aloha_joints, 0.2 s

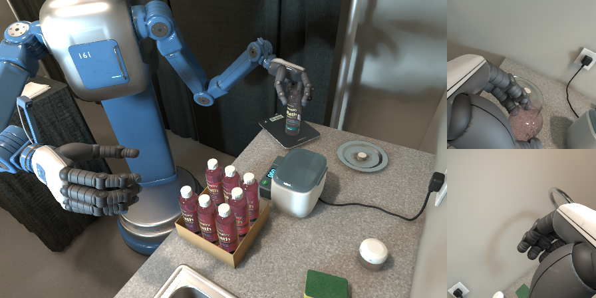R joints 62 19 -50 87 -111 32 -116, 861 166 357, -6 96 -27, 98 10 14, 90, tips 21 11 177, 30 122 178, 6 122 178, -18 123 172, -39 126 155. L joints -18 15 66 132 48 -70 58, 434 699 161, 82 -24 -52, -28 -96 1, 49, tips 25 -35 176, 36 -103 180, 9 -107 177, -14 -61 79, -31 -59 72. Torso joints 434. Camera 1330 310 749, -76 9 -64, 19 98 -10
[-0.320, 0.266, 1.149, 2.312, 0.832, -1.220, 1.014, 0.36, 0.025, -0.035, 0.176, 0.036, -0.103, 0.180, 0.009, -0.107, 0.177, -0.014, -0.061, 0.079, -0.031, -0.059, 0.072, 1.075, 0.336, -0.881, 1.516, -1.935, 0.563, -2.025, 0.66, 0.021, 0.011, 0.177, 0.030, 0.122, 0.178, 0.006, 0.122, 0.178, -0.018, 0.123, 0.172, -0.039, 0.126, 0.155, 0.434]

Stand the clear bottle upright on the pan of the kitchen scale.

[-0.319, 0.270, 1.150, 2.313, 0.832, -1.225, 1.018, 0.37, 0.025, -0.035, 0.176, 0.036, -0.104, 0.179, 0.009, -0.109, 0.177, -0.014, -0.061, 0.079, -0.030, -0.059, 0.072, 1.075, 0.338, -0.880, 1.518, -1.934, 0.563, -2.025, 0.66, 0.021, 0.011, 0.177, 0.030, 0.122, 0.179, 0.006, 0.123, 0.178, -0.018, 0.123, 0.172, -0.039, 0.126, 0.155, 0.435]
